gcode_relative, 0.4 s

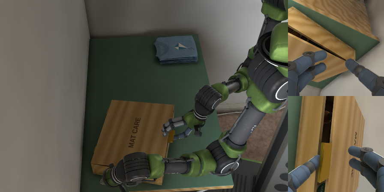R 384 160 124, 73 40 -56, 51 23 83, 41, tips 0 -30 145, 12 28 147, -12 29 147. L 517 421 174, 18 -45 -87, 80 58 -14, 30, tips 0 24 146, 12 -23 147, -12 -23 147. Base. Camera 228 1028 1349, 19 -64 -75, -96 -27 -1

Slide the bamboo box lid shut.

T1 G91 G1 X-0.3 Y0.5 Z-10.3 A-0.7 B0.0 C-0.4 S40.7
T2 G91 G1 X0.0 Y0.0 Z0.0 A0.0 B0.0 C0.0 S30.4
